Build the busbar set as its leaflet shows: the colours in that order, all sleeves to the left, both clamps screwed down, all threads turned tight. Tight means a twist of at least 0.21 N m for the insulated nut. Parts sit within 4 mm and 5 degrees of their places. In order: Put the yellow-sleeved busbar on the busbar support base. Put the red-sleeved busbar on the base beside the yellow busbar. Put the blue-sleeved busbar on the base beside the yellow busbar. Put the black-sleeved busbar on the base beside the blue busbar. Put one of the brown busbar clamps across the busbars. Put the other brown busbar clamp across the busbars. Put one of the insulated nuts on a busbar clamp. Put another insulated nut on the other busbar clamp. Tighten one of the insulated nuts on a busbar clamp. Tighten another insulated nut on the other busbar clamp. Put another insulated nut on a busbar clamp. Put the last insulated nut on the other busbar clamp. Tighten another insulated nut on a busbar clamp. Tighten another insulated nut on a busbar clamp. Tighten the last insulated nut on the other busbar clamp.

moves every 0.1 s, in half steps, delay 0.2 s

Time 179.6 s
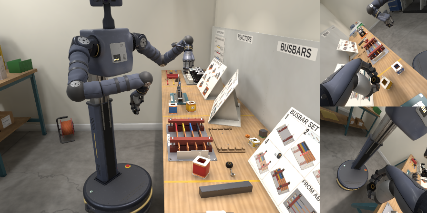C520 R459613538499600500459500591022t516526624i524563626m506563625r490543556l478542551e394572498 L541583635500600500513500599022t515472625i524435625m506436626r490457556l478458551e509577707

B500500419
B500500421
B500500423
B500500427
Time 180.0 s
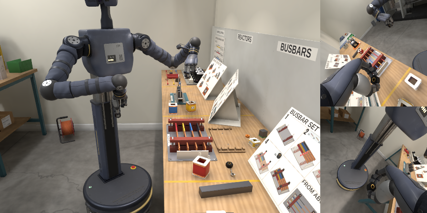C520 R436613529499600500484500599022t516526624i524563626m506563625r490543556l478542551e363572506 L540583602500600500537500593022t515472625i524435625m506436626r490457556l478458551e526576680

B500500430
B500500435
B500500439
B500500445
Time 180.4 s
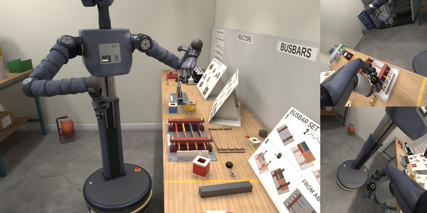C520 R414613526499600500506500600022t516526624i524563626m506563625r490543556l478542551e338572520 L532583574500600500557500582022t515472625i524435625m506436626r490457556l478458551e536576654

B500500451
R501498502 L501500502 B500500457
B500500463
B500500469
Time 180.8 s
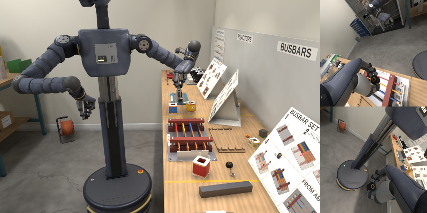C520 R399613526499600500521500598022t516526624i524563626m506563625r490543556l478542551e326572529 L523583557500600500568500573022t515472625i524435625m506436626r490457556l478458551e538576638

L501500502 B500500476
R502500499 B500500483
R502500499500498500500 L501498502 B500500491
B501500497
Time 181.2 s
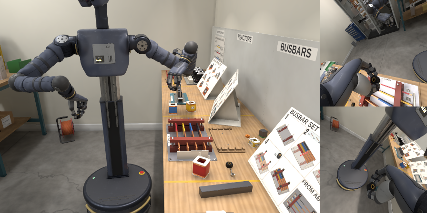C520 R390613528499600500530500595022t516526624i524563626m506563625r490543556l478542551e317572538 L516583546500600500575500566022t515472625i524435625m506436626r490457556l478458551e539577626

L501500502 B507500500
B517500501
B527500501
B535500501
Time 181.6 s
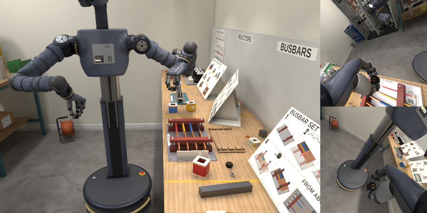C520 R388613528499600500531500595022t516526624i524563626m506563625r490543556l478542551e316572538 L515583544500600499576500564022t515472625i524435625m506436626r490457556l478458551e539577623

B543500501
B551500501
B557500501
B561500501
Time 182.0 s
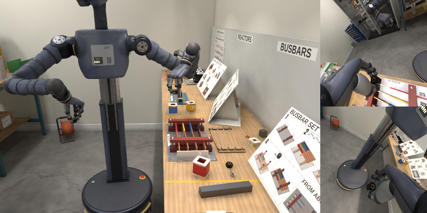C520 R391613510499600500531500595022t516526624i524563626m506563625r490543556l478542551e319572517 L517583526500600500576500565022t515472625i524435625m506436626r490457556l478458551e542577602

B565500501
B567500501
B567500501
B566500501
